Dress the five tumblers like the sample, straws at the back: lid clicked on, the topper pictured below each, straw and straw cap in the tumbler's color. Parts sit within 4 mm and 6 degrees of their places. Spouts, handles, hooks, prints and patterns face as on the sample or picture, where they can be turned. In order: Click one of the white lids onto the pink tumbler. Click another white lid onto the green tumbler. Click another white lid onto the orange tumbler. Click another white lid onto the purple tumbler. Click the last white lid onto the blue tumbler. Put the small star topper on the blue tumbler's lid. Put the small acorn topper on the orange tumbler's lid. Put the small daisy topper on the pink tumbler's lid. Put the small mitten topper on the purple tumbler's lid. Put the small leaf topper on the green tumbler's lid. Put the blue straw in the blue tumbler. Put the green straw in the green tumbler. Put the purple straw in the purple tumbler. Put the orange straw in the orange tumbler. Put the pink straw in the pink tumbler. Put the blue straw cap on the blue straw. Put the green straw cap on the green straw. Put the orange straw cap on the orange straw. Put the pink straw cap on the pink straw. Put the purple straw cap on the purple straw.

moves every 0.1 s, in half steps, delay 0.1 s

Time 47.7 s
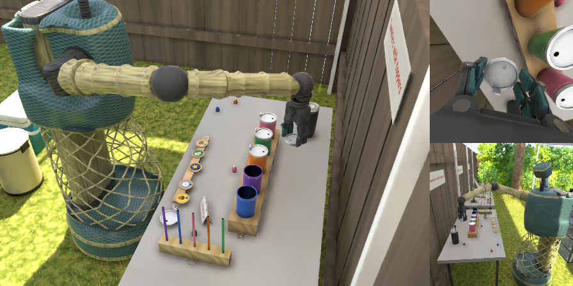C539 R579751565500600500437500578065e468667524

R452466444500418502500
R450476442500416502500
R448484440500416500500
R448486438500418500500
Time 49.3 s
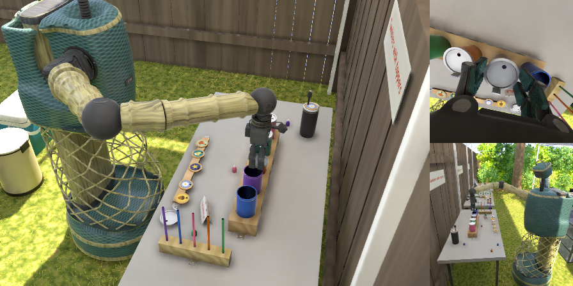C539 R540740521500600500474500403065e427670484

hold
hold
hold
R496508502
R490518502
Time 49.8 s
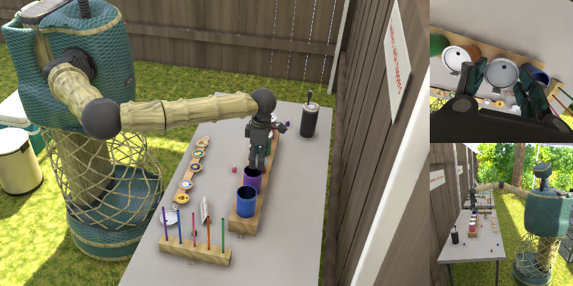C539 R540740520500600500475500403065e427670484

R484528501
R484534501
R488534502
R494528502
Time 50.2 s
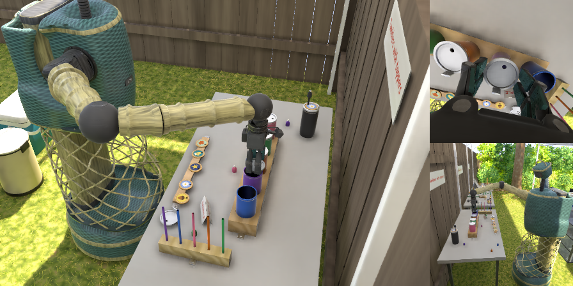C539 R538746521500600500475500403065e425672482

R496522500
R498518500
R500514500
R500514500
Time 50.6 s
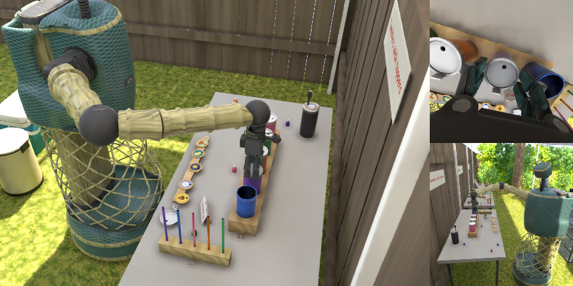C539 R537751521500600500475500403065e425674482

hold
R500514500
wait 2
R500508500
R500502500500498500517
R500500500
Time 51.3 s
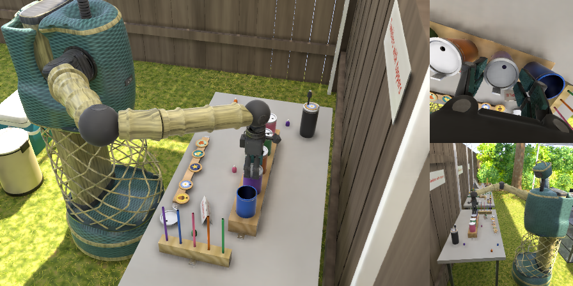C539 R537751521500600500475500403065e425674482

R500500500500500500500
hold
hold
hold
R500490502
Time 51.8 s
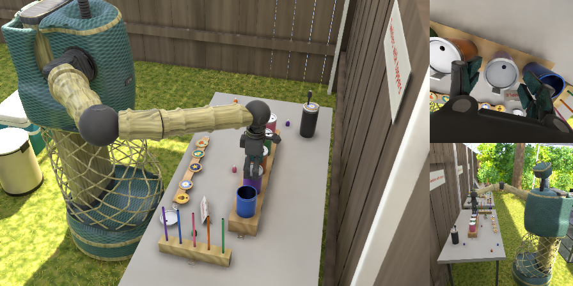C539 R537751521500600500476500403082e425674482

R498478502500502500500
R492464498500508500500
R480456493500516500500
R458458487500530500500
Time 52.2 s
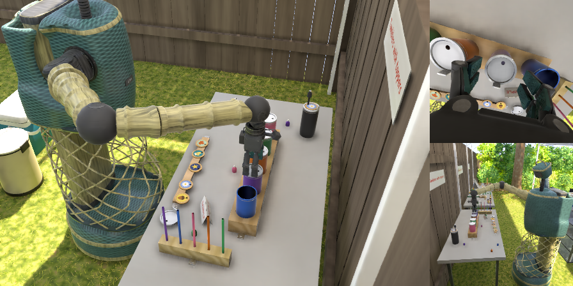C539 R535745520500600500471500404082e423672482

R435468482500544500500
R409486471500558500500
R391504464500568502500
R387524462502572502500e389522458
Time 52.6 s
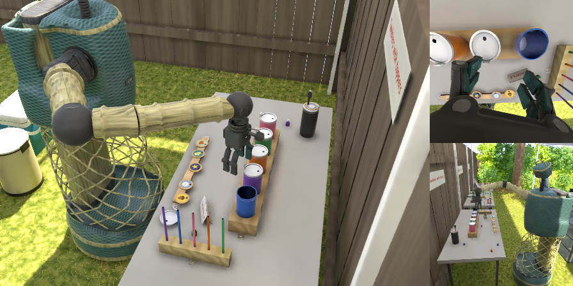C539 R519740515501600500438500421082e409669476

R389540464502574500500e389534462
R391558464500576502500e395538468
R397566467500574502500
R399574469502574502500
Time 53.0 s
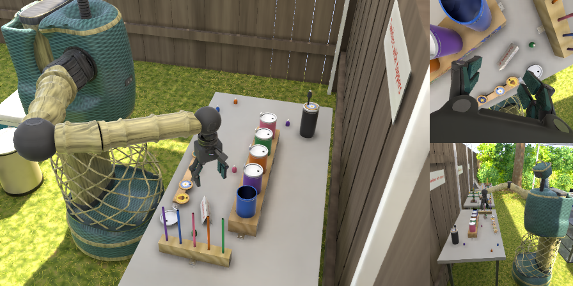C539 R495750507501600500406500467082e386675468

R399576469502574500500
R405576469500572500500
R413576473500570502500
R429566478500560502500
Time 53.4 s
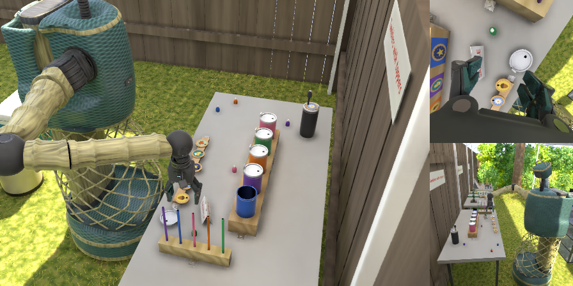C539 R473767500501600500402501522082e363685464

R447552484500546500500
R464538491500532500500
R482522495500518502500
R494510498500508502500
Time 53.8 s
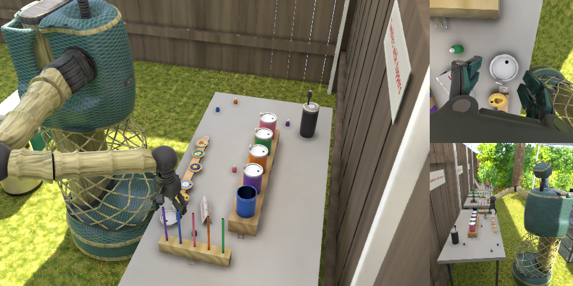C539 R463778496500600500414500551082e351692464

R500502500500502500500
hold
hold
hold
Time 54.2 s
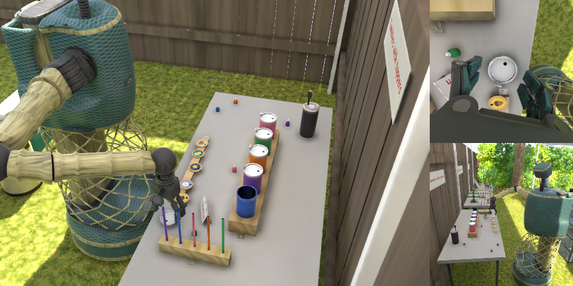C539 R462779496500600500415500553082e350692464

R500506504
R498514504
R496524504
R496530504
R498528504
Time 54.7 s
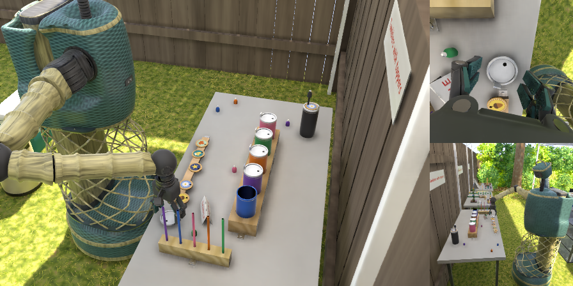C539 R462782497500600500415500553082e351692464

R500518502
hold
hold
R500500502500500500476
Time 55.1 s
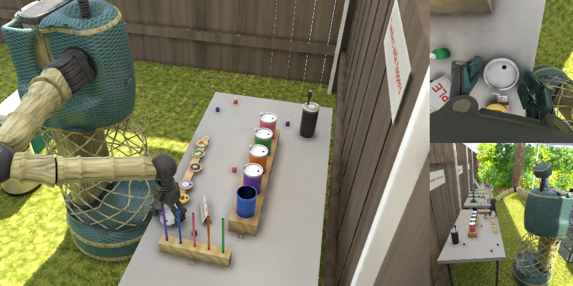C539 R462786497500600500415500553082e352693464

hold
hold
hold
hold
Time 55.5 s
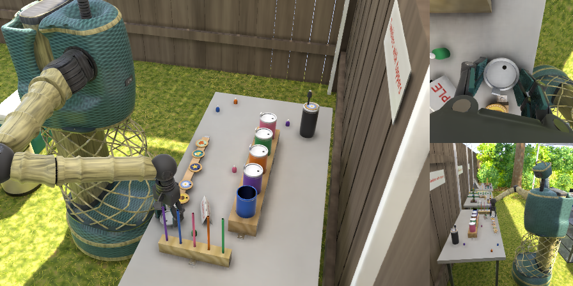C539 R462786497500600500415500553065e352693464

R500498500
R500498500500500500490
hold
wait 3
R500490502
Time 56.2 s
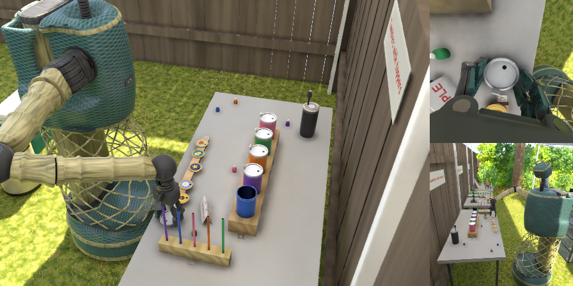C539 R462786497500600500415500553065e352693464

R502480502500498500500
R508466500500490500500
R520454499500480500500e512494500
R540440499500464500500e528486499
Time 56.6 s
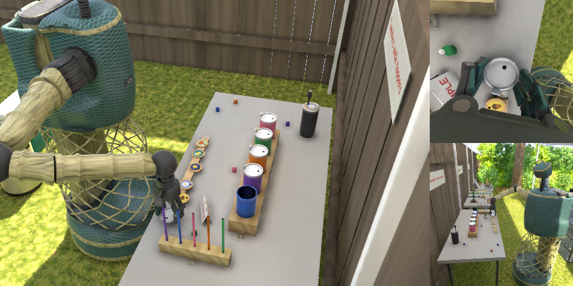C539 R463781497500600500413500548065e352692464

R558432500498452500500
R576426499498440500500
R590428497498430500500
R594430495500426500500
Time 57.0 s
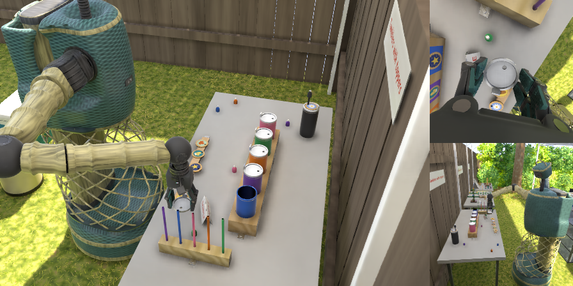C539 R477766496500600500401500510065e361687464

R598432497500426500500
R600432497498426500500e592466515
R602432497498426500500
R602442497498426498500
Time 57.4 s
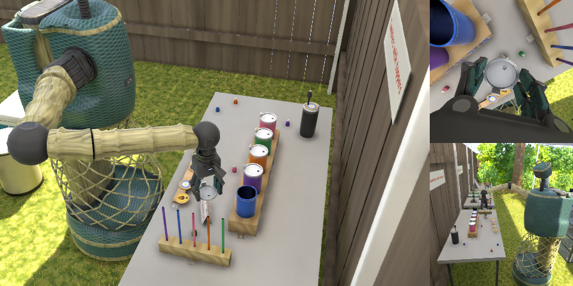C539 R499751495499600500411500455065e381678467

R604450495498426498500
R602462495498428500500
R598472497498432500500
R580484499500442498500
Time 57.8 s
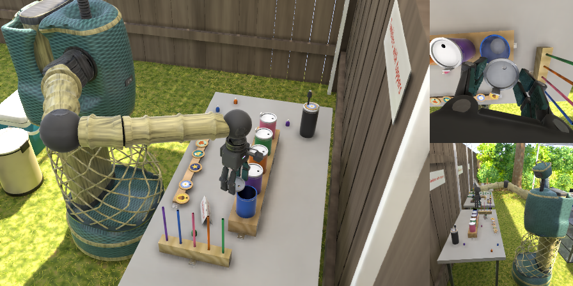C539 R522741494499600500448500415065e402672473

R558492498500454498500
R534500497498470498500
R516504499498484498500
R506504500500492498500
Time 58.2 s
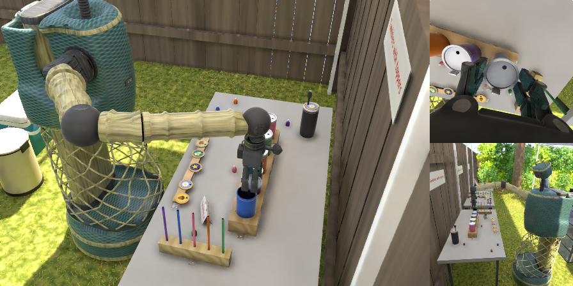C539 R533740494500600500476500403065e414671478

hold
hold
hold
hold
R494508502
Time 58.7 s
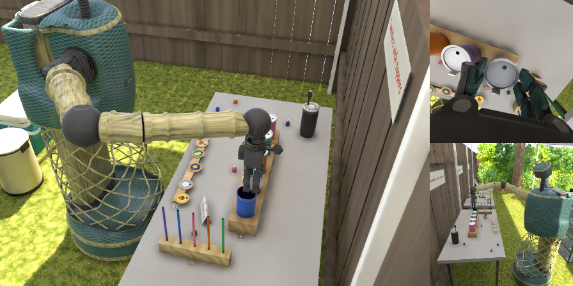C539 R534740494500600501478501402065e415671478

R490518504
R486530504
R482536503
R486534504
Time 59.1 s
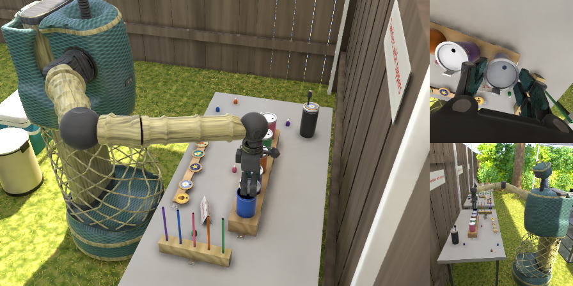C539 R531745494500600500478500402065e413673477

R492528504500502500500
R496524504
R498520502
R500514500
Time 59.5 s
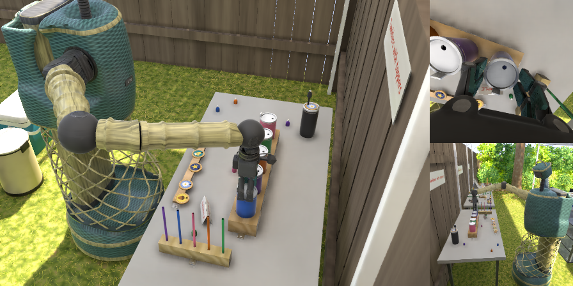C539 R529751494500600500477500403065e412675476

R500516500
hold
hold
R500508500
R500502500500500500517
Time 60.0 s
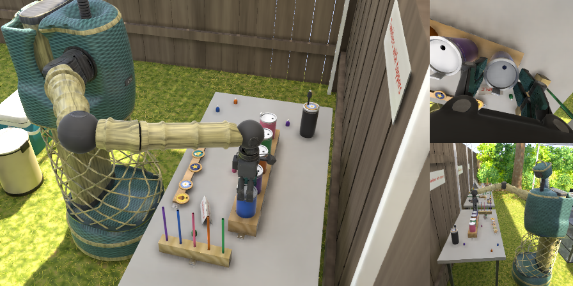C539 R529751494501600500477500403065e412675476

hold
hold
R500496502
hold
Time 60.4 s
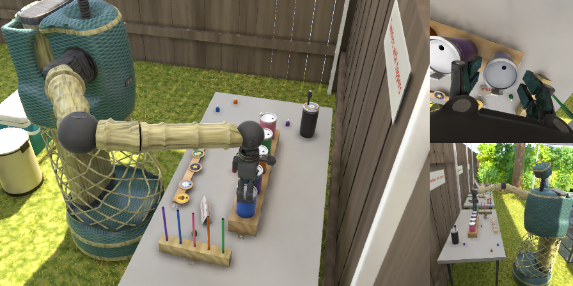C539 R529752494501600500477501403082e412676475

hold
hold
R500490502e502502500
R500480502
R496468506
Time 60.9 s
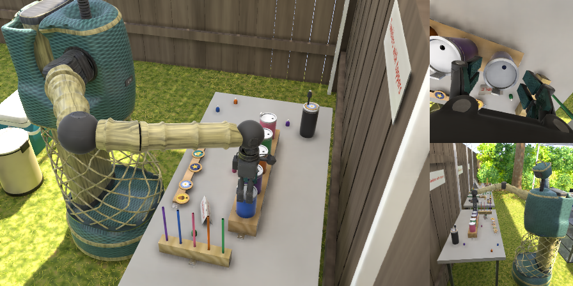C539 R529751494501600500477501403082e412676475

R492458514500504502483
R481454529500508502500
R470456547500512500500
R454468566500518500500
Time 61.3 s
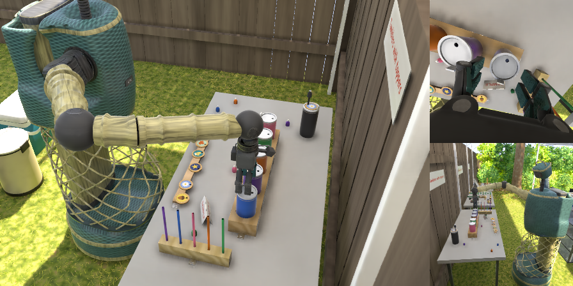C539 R527743497500600500474500403066e410672475

R443480582500522500500
R437494592500522500500e470494491
R435504596500522502500e474498491
R435520596502524502500
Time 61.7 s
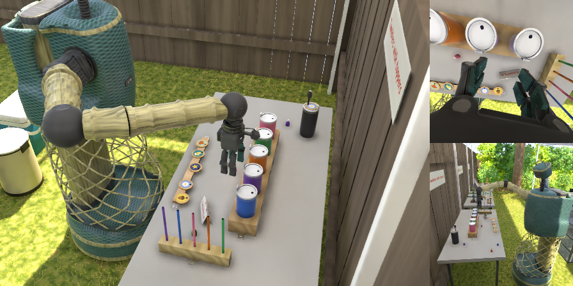C539 R516738514501600499460500408065e403669474

R441534590502524500500
R443552584502524500500
R445566582502524502500
R447576576502524502500
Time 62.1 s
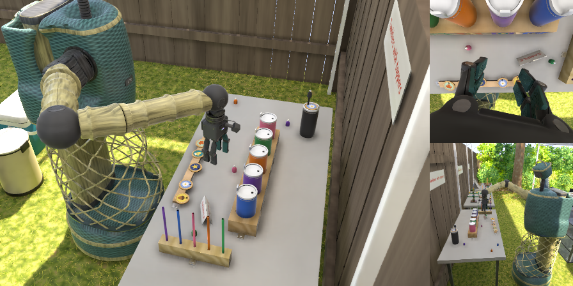C539 R503745534501600499444500417065e401669473

R449580574502522500500
R449582574502522500500e522528501
R454578570502522500500e528530503
R458574561502520502500e530526505
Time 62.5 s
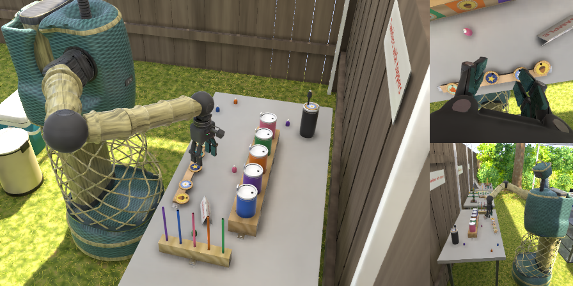C539 R491762550501600499430500428065e405673473

R466562549502518502500e530524507
R477546535500512500500e524522505
R483534523500508500500
R492520512
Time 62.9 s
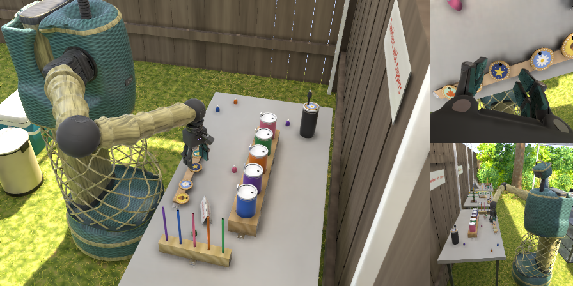C539 R484776561500600499421500438065e411679475

R498508504
hold
R500500500
hold
hold
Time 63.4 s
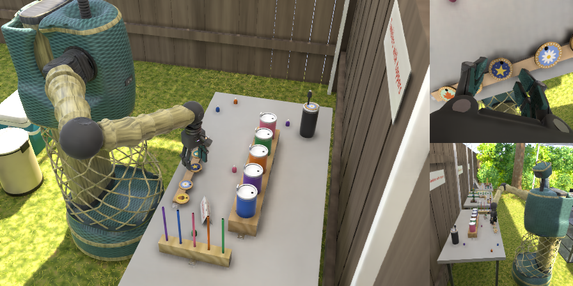C539 R483779563500600500420500440065e412680475

hold
R502506502
R502512502
R500520500
R500524500
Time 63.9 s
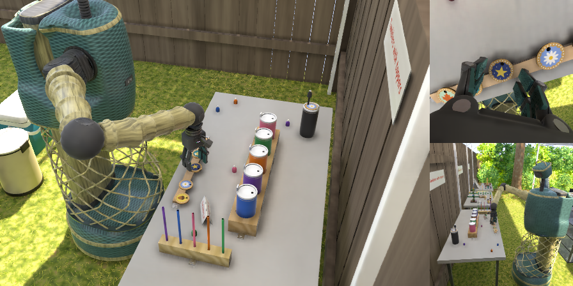C539 R483781563500600500420500439065e413680475

R500522500
R502516500
hold
hold
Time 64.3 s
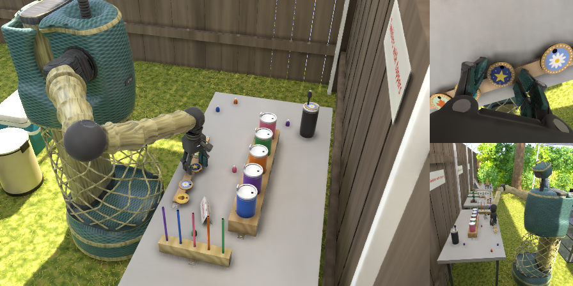C539 R483785563500600500420500439065e414682475

R498498502500502500481
hold
R500500500
hold
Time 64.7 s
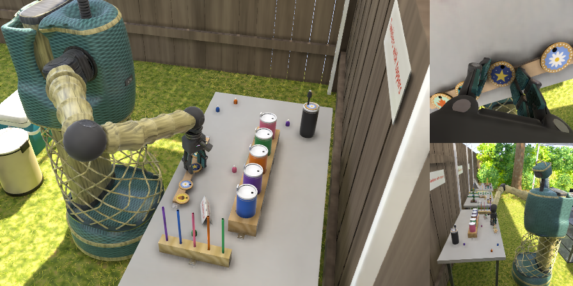C539 R483785563500600500420500440052e414682475

hold
R500502500500500500493
hold
R500502500500500500504
hold
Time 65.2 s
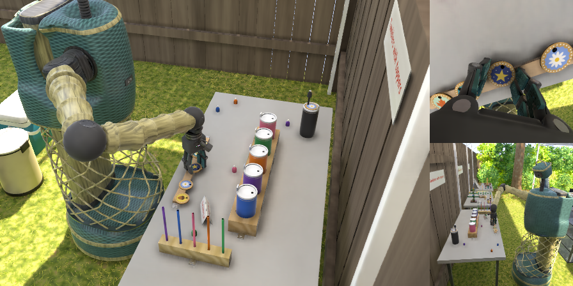C539 R483785563500600500420500440052e414682475

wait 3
R500492500
R502480498500498500500
R508462492500496500500
R515446480500494500500
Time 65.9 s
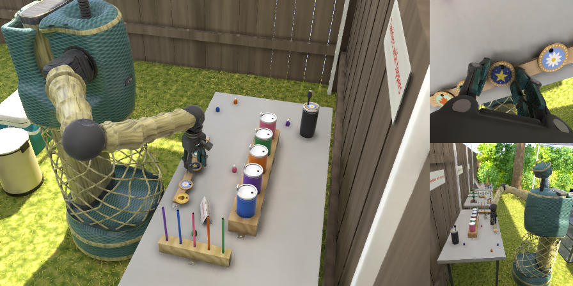C539 R483782562500600500420500439052e414681475

R525430463500490500500e466476491
R536422447500488500500e462474491
R548418432500484500500e462474491
R555418424498482500500e472476495
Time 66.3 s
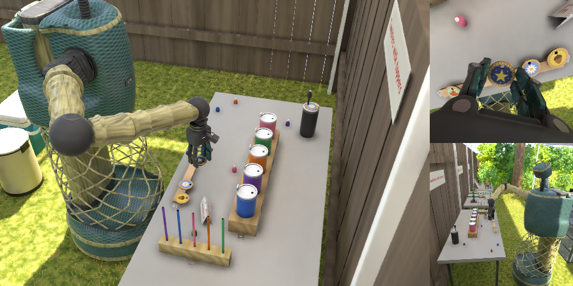C539 R490766553500600501426501433052e407676473

R557420418498482500500
R557420418498482500500
R559426416498482500500
R561436414498484500500
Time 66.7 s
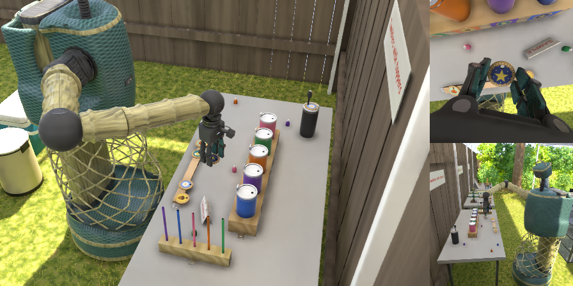C539 R502748534500600501436501423052e401671473

R565452408498482500500
R567466402498482498500
R569484400498482498500e522510505
R567498402498484500500
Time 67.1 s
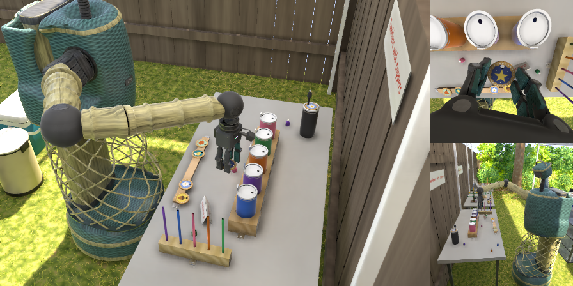C539 R516739513500600501447501415052e403668474

R559510416498486500500
R548512434498488498500
R529514457496492498500
R517514477496494498500
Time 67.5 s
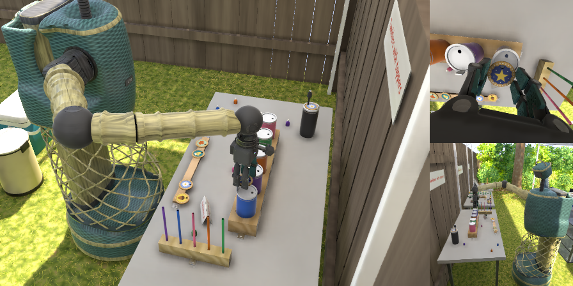C539 R528740496500600501456501410052e410671476

R508510492
R504506500
hold
hold
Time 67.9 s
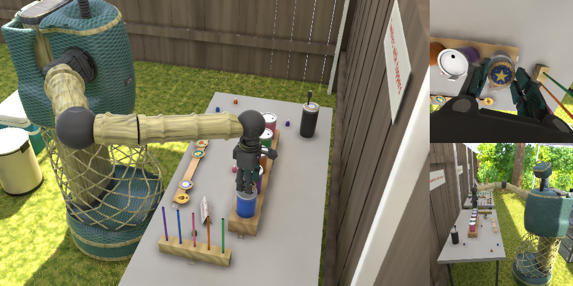C539 R530742494500600500458500409052e411672476

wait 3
R500504502
R500510502
R500518504
R498524504
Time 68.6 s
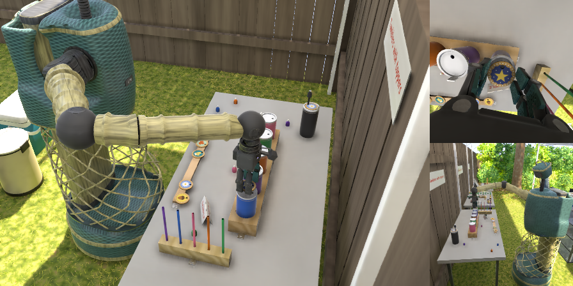C539 R530744494500600500458500409052e412672476

R498522502
R500518500
R502512502
R502506502
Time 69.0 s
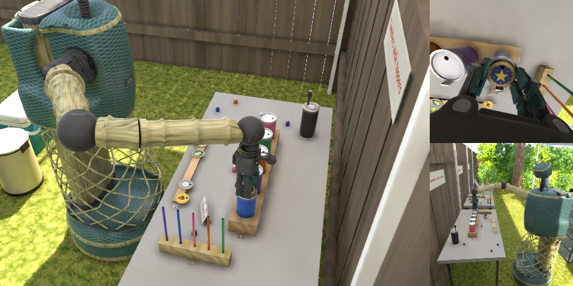C539 R529749494500600500458500409052e412674476

hold
hold
R500502500500500500513
hold
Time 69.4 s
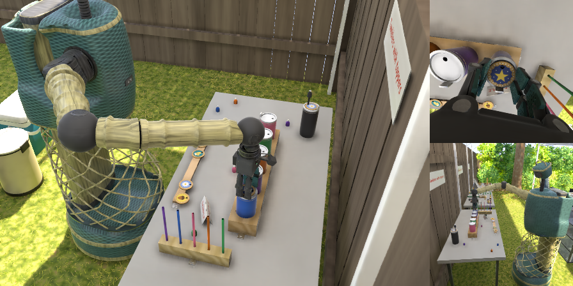C539 R529749495500600500458500409052e412674476

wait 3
R500498502
hold
hold
R500490502
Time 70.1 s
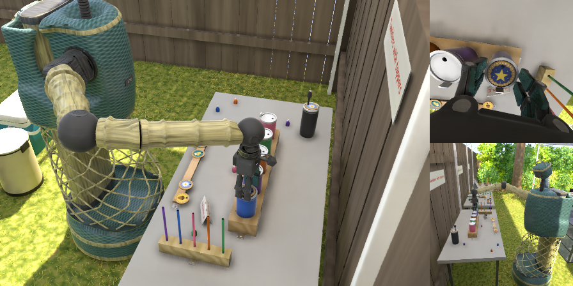C539 R530749495500600500458500409065e412674476

R498480502
R492468506
R482460509500498500493
R461460517500494500500
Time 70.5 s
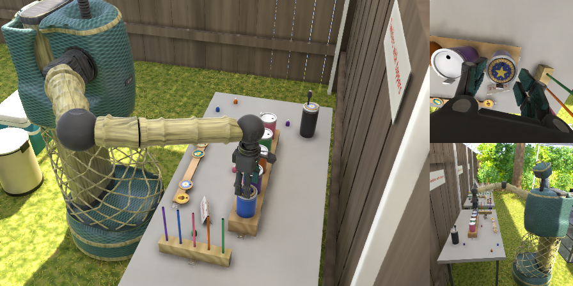C539 R529746495500600500458500409065e411673476

R441470528500492500500
R419490535502492500500
R405514541502490502500e423516473
R403536543500488502500e423528473
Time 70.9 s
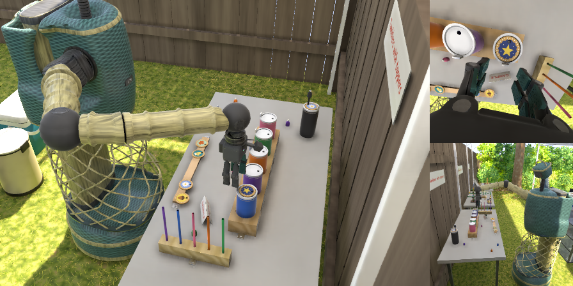C539 R516740500501600500462500407058e400671472

R405556543500488502500
R407572543502486502500
R413580541502486502500
R415584537502488500500
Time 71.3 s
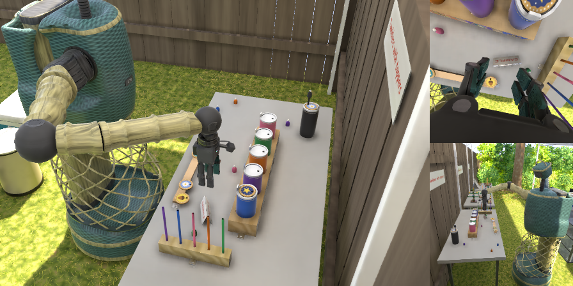C539 R496751509501600500471500404058e384677467

R417586535502488500500
R429580532500490502500
R443570528500492502500
R459556521500492500500
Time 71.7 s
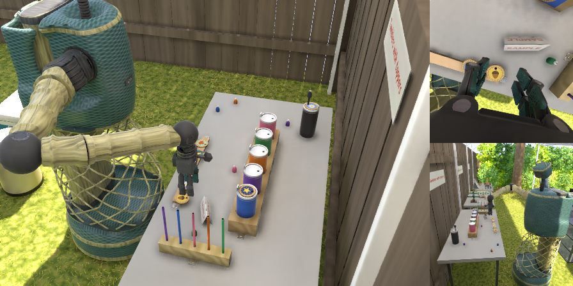C539 R478769517501600500480500402058e373685465

R474538513502494500500
R486522506
R496510504
Re500508500
